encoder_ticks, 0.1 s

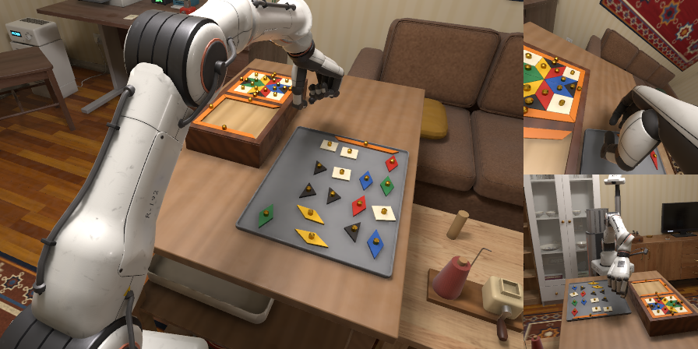R joints 16 41 62 -34 52 21, 821 -249 97, -1 0 -100, 77 -64 -1, 4, tips 24 48 155, 25 86 156, 9 61 105, -14 58 94, -30 55 85. Torso joints 342. Base. Camera -87 -218 578, 77 8 -63, 13 -99 3
2225,2516,2759,1657,2634,2288,4,24,48,155,25,86,156,9,61,105,-14,58,94,-30,55,85,342,0,0,2048

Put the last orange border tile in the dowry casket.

2285,2524,2767,1769,2568,2144,5,24,47,155,25,85,156,9,62,106,-14,58,93,-30,55,85,342,0,0,2048
